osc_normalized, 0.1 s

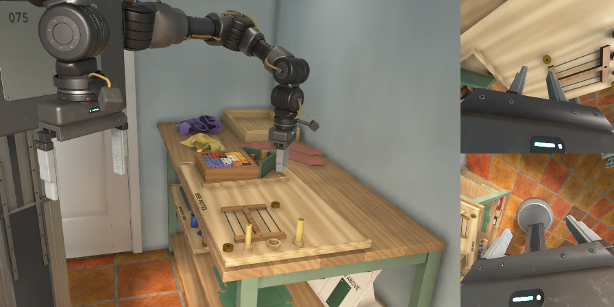R 367 -122 347, 0 0 -100, 0 -100 0, 110. L 335 601 144, 0 0 -100, 18 -98 0, 39. Base. Camera 858 -491 593, -52 79 -33, 83 56 3

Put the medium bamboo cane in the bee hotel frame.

[0.000, 0.000, 0.000, 0.000, 0.000, 0.000, -1.00, 0.093, -0.113, 0.000, 0.002, 0.000, -0.063, 0.28, 0.000, 0.000, 0.000]
